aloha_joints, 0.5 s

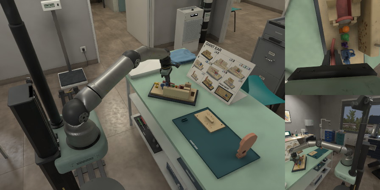R joints -26 70 4 45 -15 63 81, 697 302 61, 12 -13 -98, -73 -68 0, 13. Torso joints 571. Base. Camera 48 -720 920, 31 71 -63, 91 -42 -2
[-0.454, 1.218, 0.074, 0.786, -0.266, 1.108, 1.417, 0.12, 0.571, 0.000, 0.000, 0.000]

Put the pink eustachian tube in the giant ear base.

[-0.455, 1.236, 0.072, 0.780, -0.266, 1.096, 1.419, 0.00, 0.571, 0.000, 0.000, 0.000]
